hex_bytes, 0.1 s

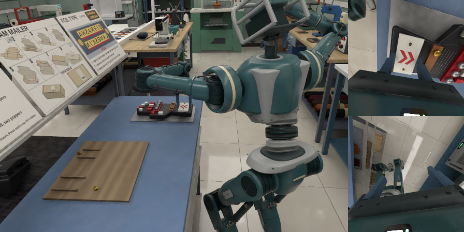R 510 324 1477, 0 100 0, 90 0 44, 110. L 26 599 1397, -1 100 1, -99 -1 14, 53. Base. Camera 646, -2 43 90, 100 5 0

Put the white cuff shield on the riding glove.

8008008008008008000008008008008008008009D5800800800
